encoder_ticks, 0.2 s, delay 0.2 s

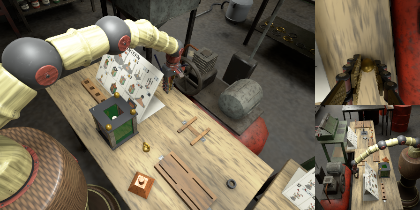R joints 3 70 17 41 0 52 -75, 822 -38 25, -1 0 -100, 95 -31 -1, 23. Torso joints 351. Camera 139 -424 863, 51 34 -79, 61 -79 6
2080,2846,2240,2512,2049,2643,1195,23,351

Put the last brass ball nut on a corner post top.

2078,2736,2267,2591,2048,2644,1186,18,352
